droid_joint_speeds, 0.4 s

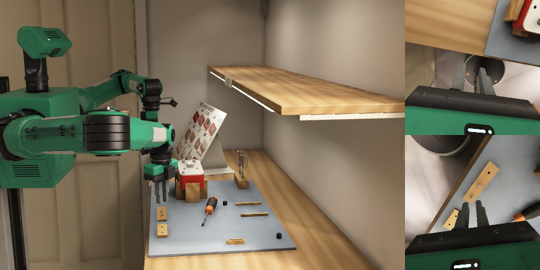R joints 102 41 -107 121 -87 77 -62, 471 -144 79, 0 1 -100, 63 78 0, 15. L joints 115 66 -103 134 -76 91 -107, 401 276 179, 0 0 -100, 11 -99 0, 26. Torso joints 607. Base. Camera 594 -1499 577, 0 98 -21, 100 -1 -1

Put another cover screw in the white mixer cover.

[-0.10, 0.01, -0.06, 0.00, -0.13, -0.07, 0.01, 0.86, 0.00, 0.00, 0.00, 0.00, 0.00, 0.00, 0.00, 0.76, 0.001, 0.000, 0.000, 0.000]
